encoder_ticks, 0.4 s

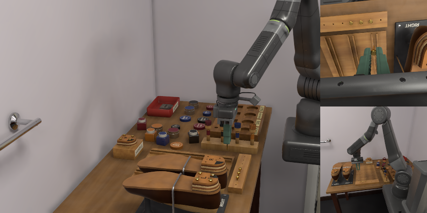R joints -59 32 97 0 51 59, 339 341 173, 0 0 -100, 0 100 0, 9. Torso joints 489. Base. Camera 128 1652 783, 30 -89 -35, -95 -30 -4
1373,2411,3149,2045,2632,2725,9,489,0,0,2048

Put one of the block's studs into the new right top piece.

1337,2505,2887,2047,2798,2759,0,489,0,0,2048
